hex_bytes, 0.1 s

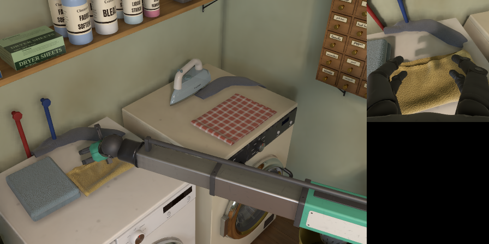R -335 977 1120, -40 65 64, 85 0 52, 99, tips 18 -58 147, 18 57 147, -18 57 147, -18 -56 147. Camera 1062, -1 60 80, 100 2 0

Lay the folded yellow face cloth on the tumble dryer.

80488E82D8257D37D24108008218028007E78038007F2803800800800
